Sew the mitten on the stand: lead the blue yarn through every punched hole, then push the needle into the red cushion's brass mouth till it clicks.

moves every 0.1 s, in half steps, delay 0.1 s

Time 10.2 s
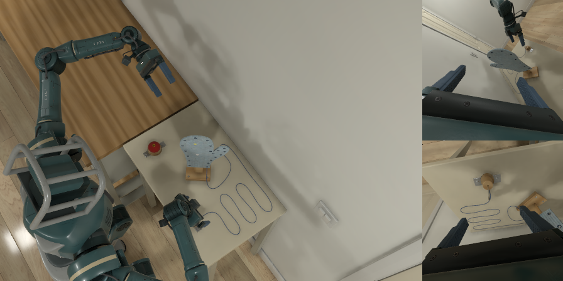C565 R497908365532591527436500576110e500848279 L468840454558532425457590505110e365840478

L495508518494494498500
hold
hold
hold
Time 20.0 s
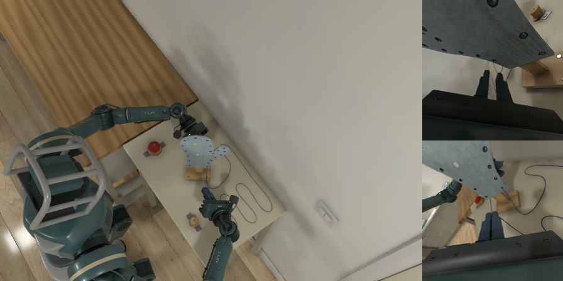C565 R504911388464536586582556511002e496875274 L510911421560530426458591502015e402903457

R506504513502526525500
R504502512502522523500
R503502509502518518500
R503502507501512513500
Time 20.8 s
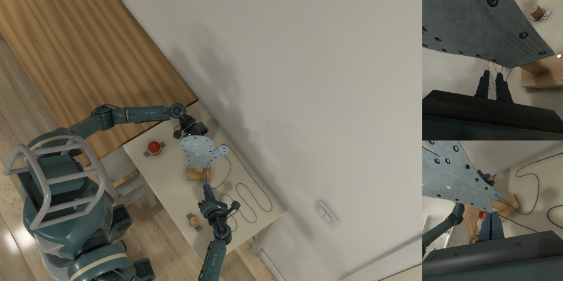C565 R506912391475529592571571497002e495877272 L510911421560530426458591502015e402903457

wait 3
R501490513 L498498496
R502482523501500498500 L495496492
R502486530 L495496490
R501494527 L494496487498500499500
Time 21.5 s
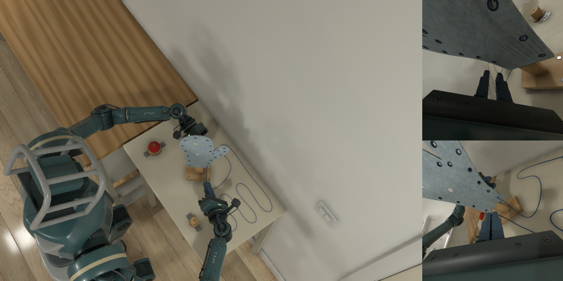C565 R506910393475529592571570497002e496877274 L510910420560530426458591502015e402903457

R501498524 L494496487
R501500520 L494496491
R502500525
R501500534
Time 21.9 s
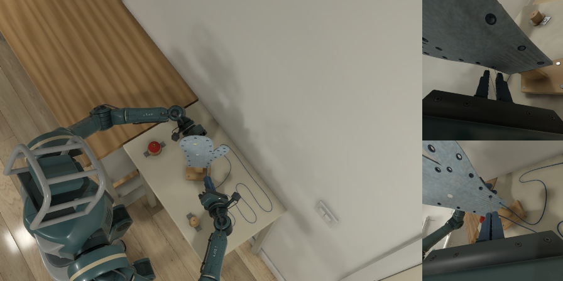C565 R506909399475529592571570498002e498877280 L508909417561529426458591502015e401904457

R503500540
R503500540
R502500533
R501500524
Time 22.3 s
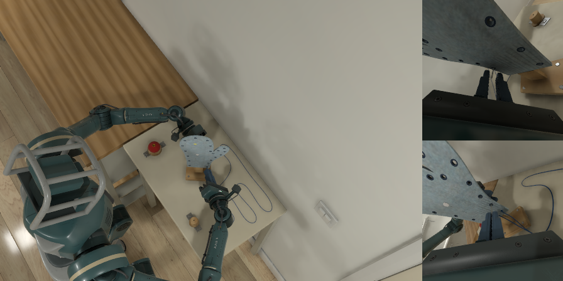C565 R507909407475529592571570498002e499878287 L508910417560529426458591502015e401904457

R500500512
R499500504
hold
R500500500
hold
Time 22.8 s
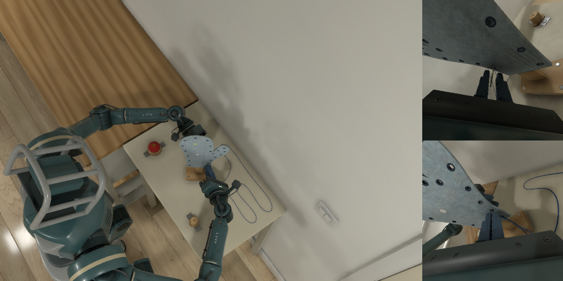C565 R507909410475529592571570498002e500878289 L508909417560529426458591502015e401904457

L501498498
L501498498500500500485
hold
hold
hold
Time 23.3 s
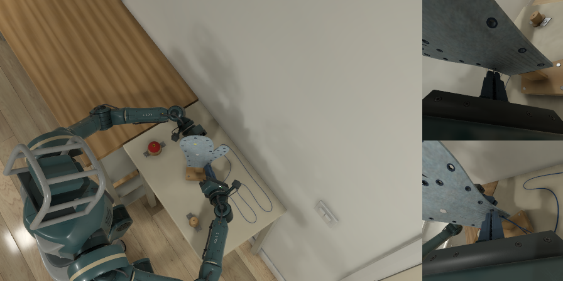C565 R507909410475529592571570498002e500878289 L509909417560529426458591502002e401904457

R500500500500500500513
hold
hold
hold
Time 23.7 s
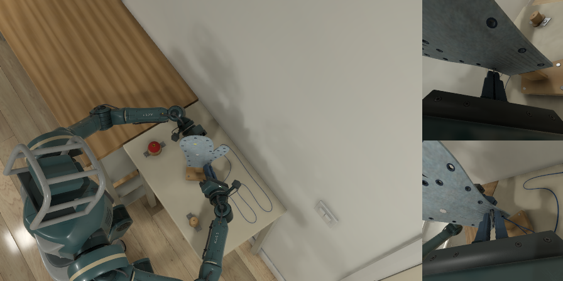C565 R507909410475529592571570498014e500878289 L509909417560529426458591502001e401904457

L501500503
R499500497 L501500513
R500500493 L501498527
R501500491e501490491 L501498542
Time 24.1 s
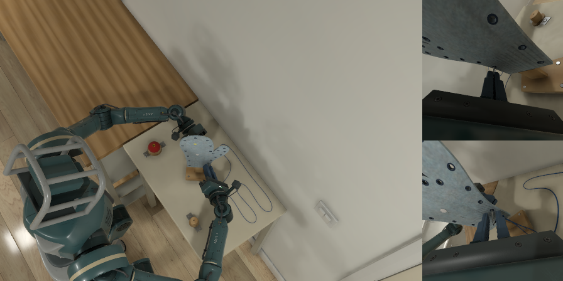C565 R507909409475529592571570498015e500878288 L509909420560529426458591502001e401903458

R501500491e501490491 L502500552
R501496491e499494490 L503500554
R502492489 L503498550
R504482491 L504490534
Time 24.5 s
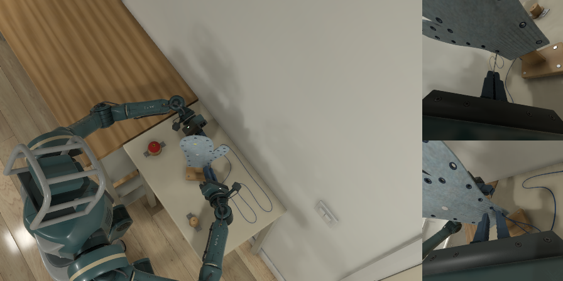C565 R507908407475529592571570497015e500876286 L509909431560529426458591502001e402901459

R508474495498500499500 L507482519
R508470503 L510472507
R507472507 L509470497
R505482510 L507474493
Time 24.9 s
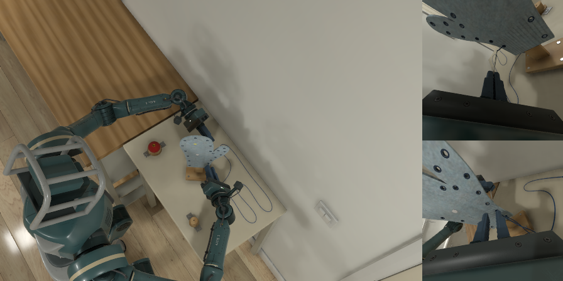C565 R508903407475529592571570497015e500873286 L511905433560529426458591502001e404899460

R504490512499500502500 L505480492
R502496508
L501496498
L500500500498502499500
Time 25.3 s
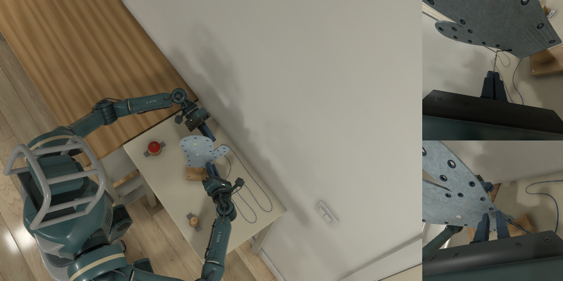C565 R509901409475530592571570497015e501871288 L512902432560530426458591502001e405897460

hold
L500500500500500500500
hold
hold
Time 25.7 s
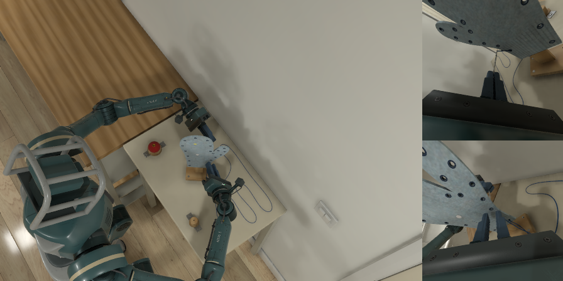C565 R509901409475530592571570497015e501871288 L512901432560529426458591502001e405897460

R502500501 L500500493
R501500503 L499500487500502500500
L499500483
L499500480
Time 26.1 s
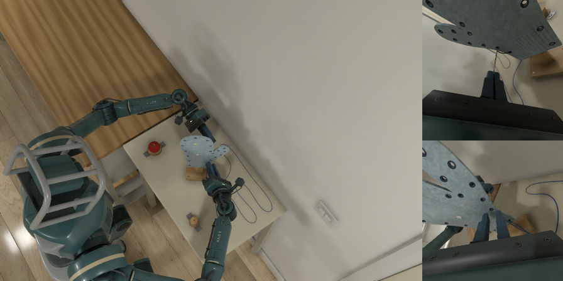C565 R509901409475530592571571497015e501871288 L511901430559529425458591502001e405898460

R501500503 L499500473
L499502466
L499502461
L499500461
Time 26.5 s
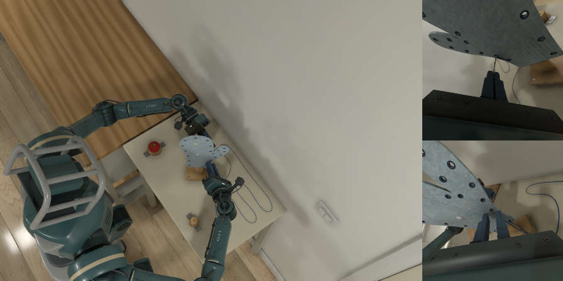C565 R509901409475530592571570497015e501871289 L511902424560529425458591502001e405899459

L499500466
L499500473
hold
hold
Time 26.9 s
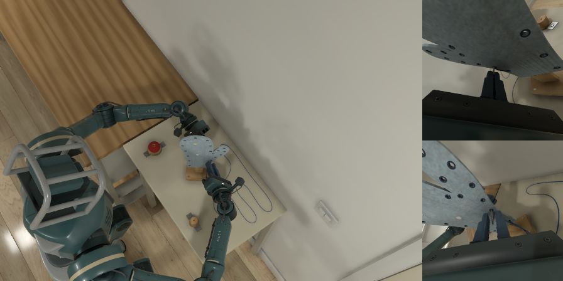C565 R509901409475530592571570497015e501871289 L511901417560529425458591502001e405900458

L500500500
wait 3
R500500500500500500485
hold
hold
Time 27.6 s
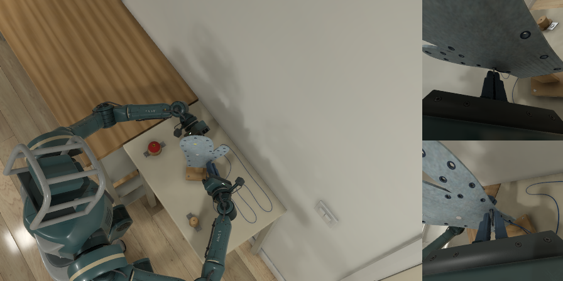C565 R509901409475530592571570497005e501871289 L511901417560529425458591502001e405900458

hold
R500500500
hold
L500500500500500500513
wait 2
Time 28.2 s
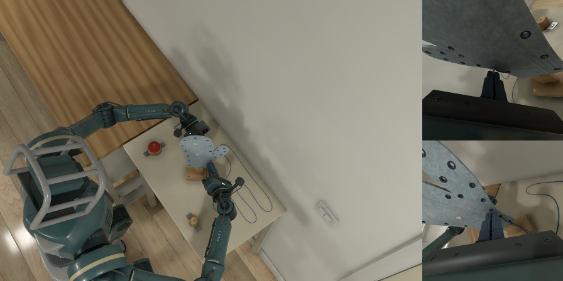C565 R509901409475530592571570497002e501871289 L511901417560529425458591502007e405900458

hold
R499500494 L499500502
R498500484 L500500507
R498500470 L500500514
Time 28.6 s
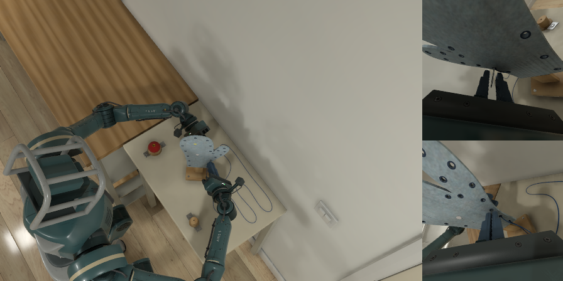C565 R509901409475530592571570497002e501871287 L511901418560529425458591502014e405900458

R498500456 L503498521
R499500447 L505494525
R497500446 L507488529500498500500
R507484452502500497500 L511482527
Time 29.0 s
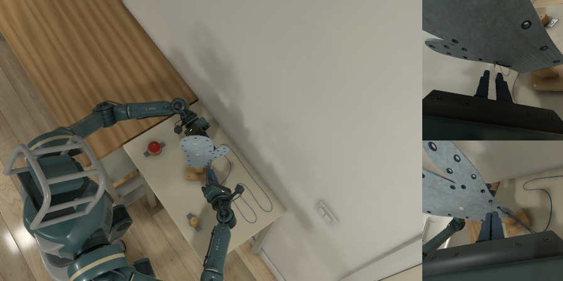C565 R509901401475530592571570496002e499871280 L512901421560529425458591502014e405899459

R532448461505504492500 L514474519
R554418473510508488500 L516472508
R560406482513510484500 L513476502500498500500
R559402486514510485500 L508486498
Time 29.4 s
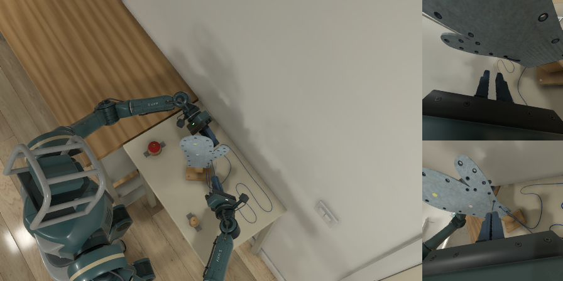C565 R516889392481526594575566497002e497866271 L515896425560529426458591502014e409896459

R556398487514510485500 L504492498
R553396485514510485500e500468493
R550394482515510484500e498466489
R544394481514510485500
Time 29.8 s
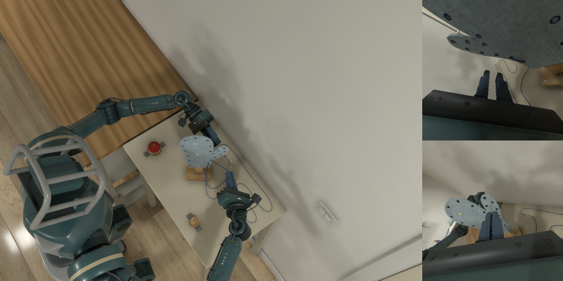C565 R526871389489520597581558498002e497862270 L515894425561529426458591502014e409895459

R540392479516510487500
R537390476516510487500
R532392473516508487500
R529388471516508487500
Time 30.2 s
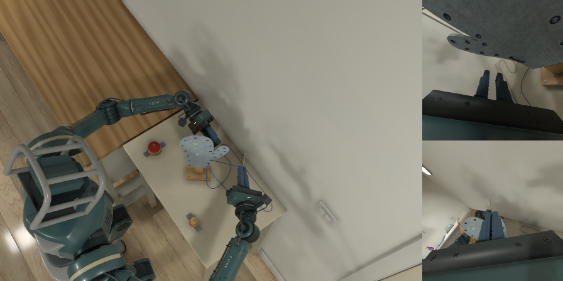C565 R536846384498508600587549498002e496855268 L515894425561529426458591501014e409895459

R525388469516508487500
R520390465516510487500
R515392462516508487500
R510390459518508488500
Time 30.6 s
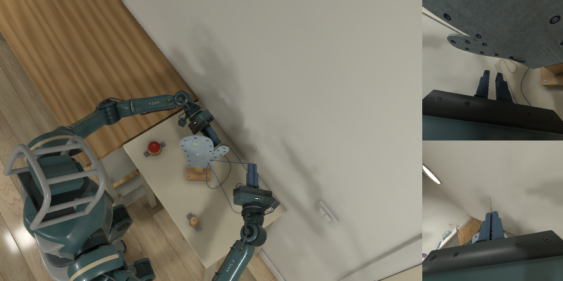C565 R540825378503499600591541497002e496851267 L515894425561529426458591501014e409895460

R507392457518508488500e492474490
R504392454519508486500e492472490
R501392451518506488500
R497396450518506488500
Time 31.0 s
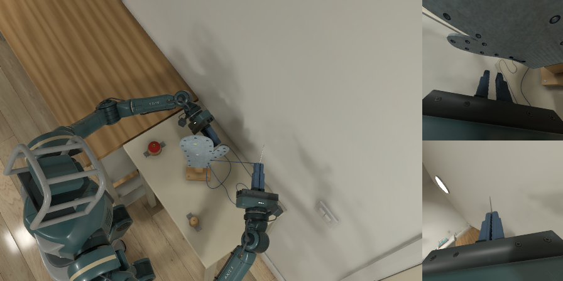C565 R541802369508486599594533497002e494846265 L515894425561529426458591501014e409895459

R492394447518506488500
R487398444518506488500
R483398441519506489500
R480402439519504489500
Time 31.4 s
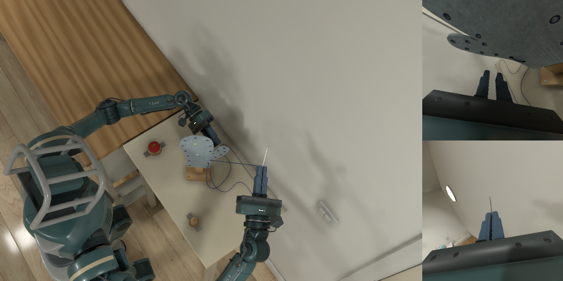C565 R539778356511471595597524496002e492841263 L515894425561529426458591501014e409895459

R477404437519504489500
R474408433519504489500
R471410431519504489500
R468412429519502489500
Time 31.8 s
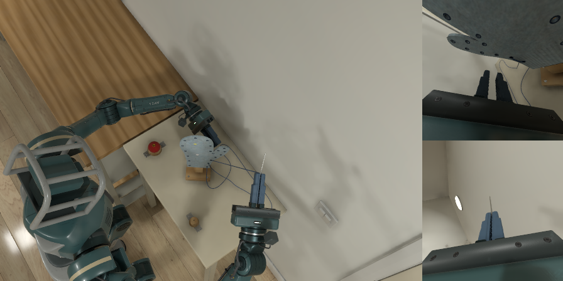C565 R535761345511460591598517496002e491838262 L515894425561529426458591501014e409895459

R463414428518502490500e484476487
R460418426518502490500
R457420424519502489500
R458424422519502489500
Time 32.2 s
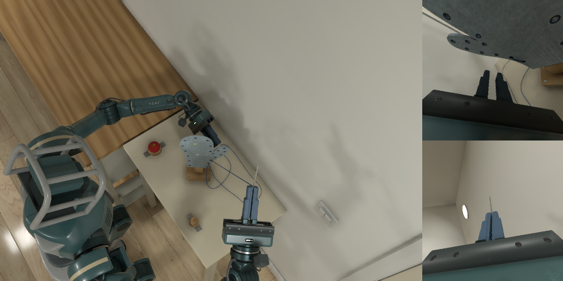C565 R526741327508446584600509496002e487833259 L515894425561529426458591501014e409895459

R454428420519502489500
R449432417521500490500
R446436414521500490500
R446440414519500489500
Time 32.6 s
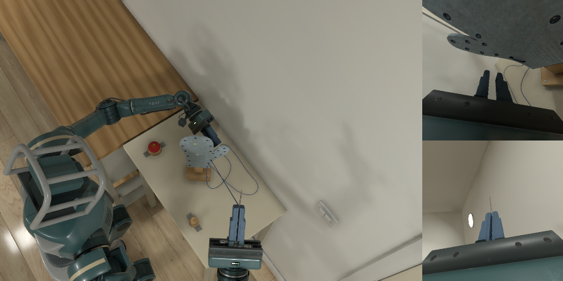C565 R516726310504434575600502496002e485830257 L515894425561529426458591501014e409895459

R446444414519498489500
R443448412519498489500
R441452411521498490500
R440458413519498489500
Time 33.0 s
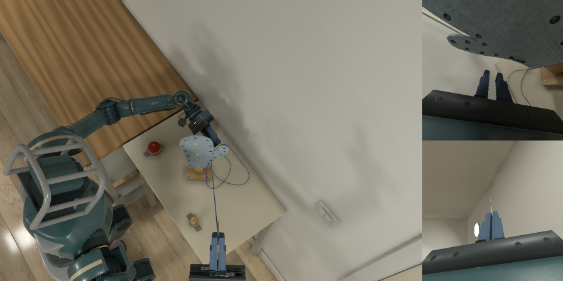C565 R504715292497424565600494497002e482827256 L515894425561529426458591501014e409895459

R446466419518496490500
R454472432514496493500e485490490
R464480445512498493500e486492488
R475488465508498495500
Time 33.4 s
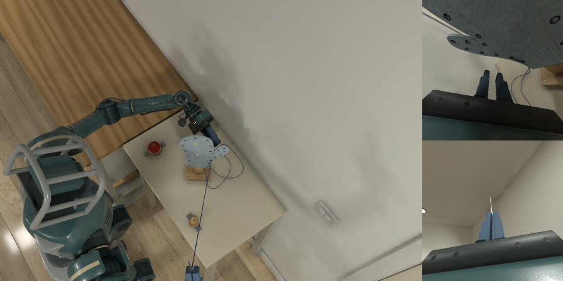C565 R494708276491417556599488498002e479825253 L515894425561529426458591501014e409895459

hold
R498500496
R500500500
hold
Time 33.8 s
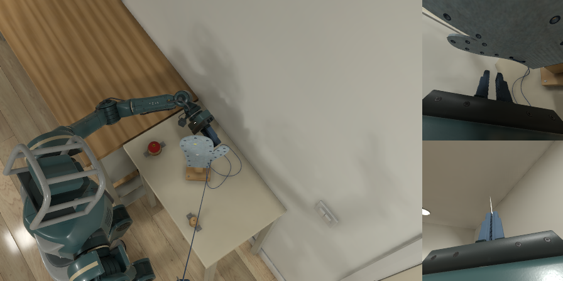C565 R492707273490416554599487498002e479825253 L515894425561529426458591501014e409895459

hold
R506500516497500501500
R515500536494500501500
R527500565492498505500
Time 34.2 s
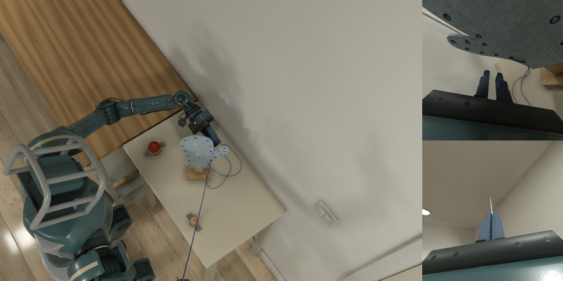C565 R492707275490417555599487499002e479824254 L515894425561529426458591502014e409895459

R536502591488496507500
R542508607485496509500
R542512611485496509500
R539516609486496507500
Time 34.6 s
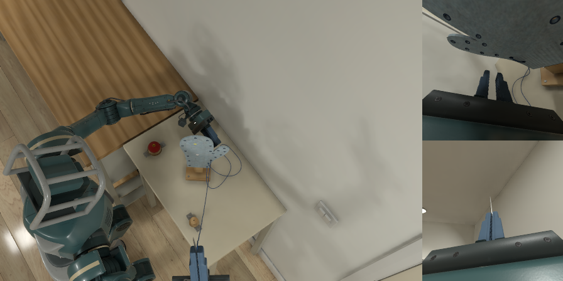C565 R500708294492422562600492502002e483822260 L515894425561529426458591501014e409895459

R535520607486496507500
R535524607485496509500
R534528608483496508500
R531534606484498506500
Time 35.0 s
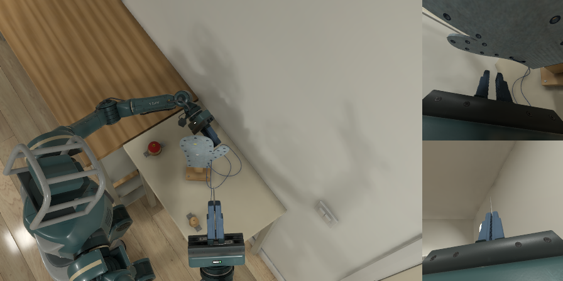C565 R507711313494427568600497505002e486822266 L515894425561529426458591502014e409895459

R532538605484498506500
R529544602485496509500
R529550602483496508500
R526556599483498508500e511504524
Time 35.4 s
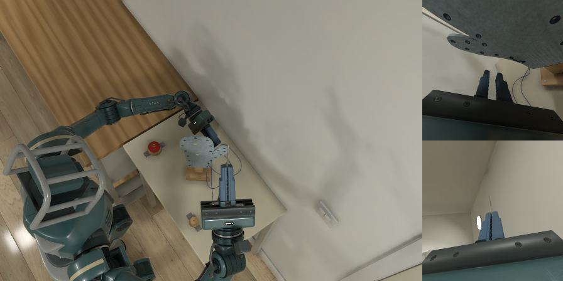C565 R513719336496435576600503508002e490822273 L515894425561529426458591502014e409895459

R527560594481498507500e509504523
R525566590481496507500e512508522
R526572589481496507500
R526580581483498508500
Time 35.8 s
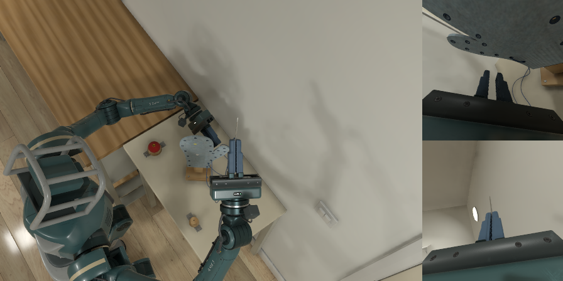C565 R519733358498447585599511509002e493824279 L515894425561529426458591502014e409895460

R525586579480498508500
R523590570480498508500
R524594566480496508500
R522598558480496508500
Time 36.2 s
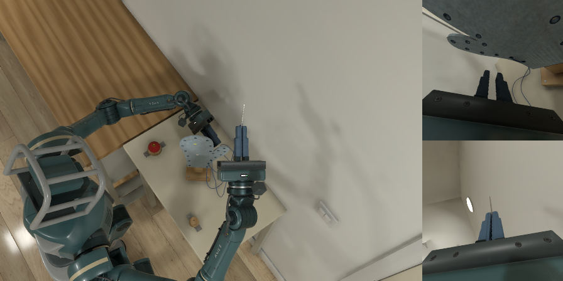C565 R524749373499458591598517509002e495827281 L515894425561529426458591502014e409895459

R522602555480496508500
R519604548480498508500
R518608543479496510500
R515610536479496510500e506526494
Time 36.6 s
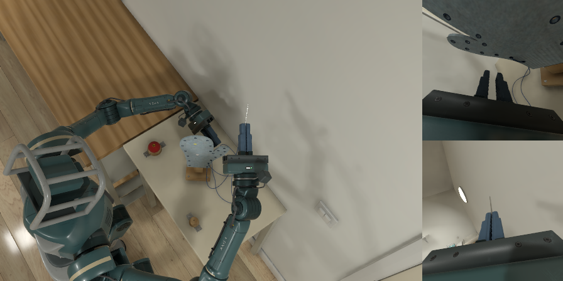C565 R529773386499472596596525508002e498835283 L515894425561529426458591501014e409895459

R512612532479496510500e504524491
R507612529481496511500e504524491
R505614525481496511500
R503618521481494511500
